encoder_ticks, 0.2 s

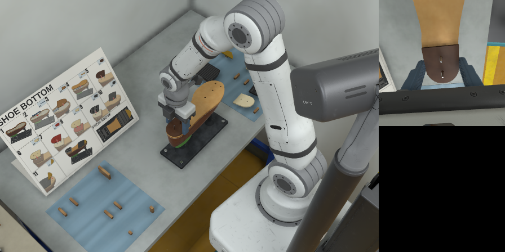R joints -7 22 128 0 30 90, 456 51 170, 0 0 -100, -99 -13 1, 57. Torso joints 531. Base. Camera -173 576 1272, 44 -40 -80, -67 -74 1
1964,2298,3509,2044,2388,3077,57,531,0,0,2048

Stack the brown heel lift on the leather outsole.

1964,2299,3508,2044,2388,3077,72,531,0,0,2048
